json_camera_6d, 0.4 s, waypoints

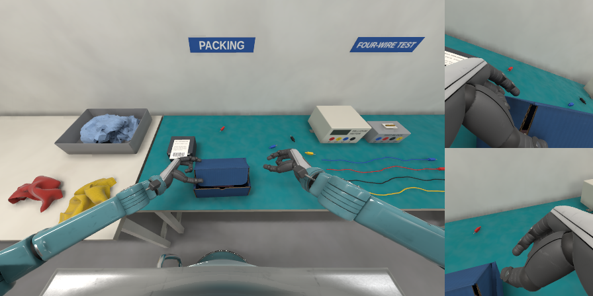R 158 48 501, -66 15 74, 47 -68 56, 12, tips 15 28 124, 15 66 125, 7 44 74. L -88 81 556, 92 13 38, 16 75 -64, 51, tips 16 -1 124, 15 -90 125, 6 -44 74. Base. Head 0 50. Camera 614, 0 -64 -77
{"right": {"position": [0.158, 0.048, 0.501], "rotation": [-0.585, -0.715, -0.381, 0.471, -0.683, 0.559], "gripper": 0.012, "thumb": [0.015, 0.028, 0.124], "index": [0.015, 0.066, 0.125], "middle": [0.007, 0.044, 0.074]}, "left": {"position": [-0.088, 0.081, 0.556], "rotation": [0.367, -0.651, -0.665, 0.164, 0.749, -0.642], "gripper": 0.051, "thumb": [0.016, -0.001, 0.124], "index": [0.015, -0.090, 0.125], "middle": [0.006, -0.044, 0.074]}, "base": [0.000, 0.000, 0.000], "head": [-0.001, 0.880]}

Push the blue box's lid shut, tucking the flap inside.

{"right": {"position": [0.158, 0.044, 0.499], "rotation": [-0.590, -0.714, -0.378, 0.465, -0.683, 0.564], "gripper": 0.013, "thumb": [0.015, 0.028, 0.124], "index": [0.015, 0.065, 0.125], "middle": [0.007, 0.044, 0.074]}, "left": {"position": [-0.088, 0.082, 0.563], "rotation": [0.370, -0.645, -0.669, 0.167, 0.754, -0.635], "gripper": 0.036, "thumb": [0.012, -0.006, 0.125], "index": [0.015, -0.090, 0.125], "middle": [0.006, -0.043, 0.074]}, "base": [0.000, -0.001, 0.000], "head": [-0.001, 0.880]}
